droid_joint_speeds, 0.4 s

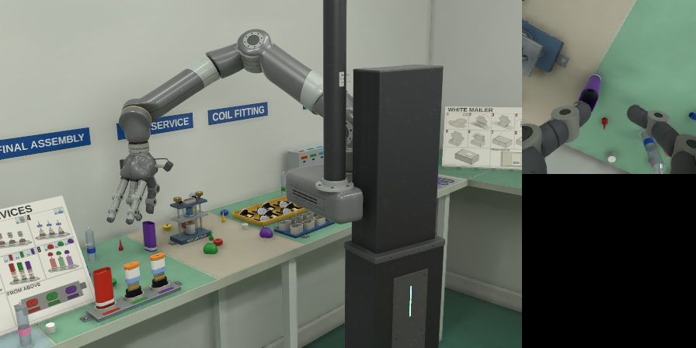R joints -18 55 50 87 -65 71 -72, 455 476 938, 0 0 -100, -67 74 0, 41, tips 0 -33 175, 30 125 157, 0 32 178, -30 125 157. Torso joints 797. Base. Camera -1099 910 1434, 86 -46 -24, -48 -88 -3

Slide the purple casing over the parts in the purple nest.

[0.04, 0.08, -0.09, -0.05, 0.02, -0.07, 0.13, 0.73, 0.000, 0.000, 0.000, 0.000, 0.000, 0.000, 0.000, 0.000, 0.000, 0.000, 0.000, 0.000, 0.000, 0.000, 0.000, 0.000]
